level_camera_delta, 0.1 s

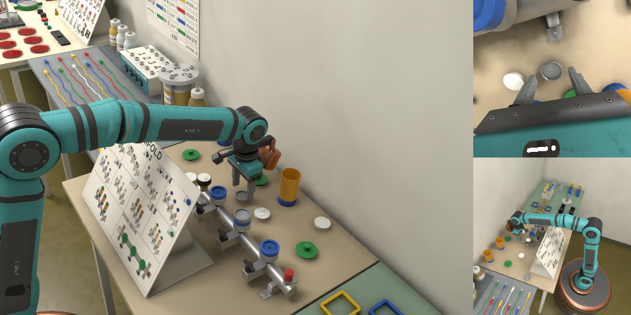R 65 861 980, 0 100 0, -56 0 83, 62. Base. Camera 901, 3 61 80, 100 -5 0

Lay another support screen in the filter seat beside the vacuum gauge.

R500507500 B500500500
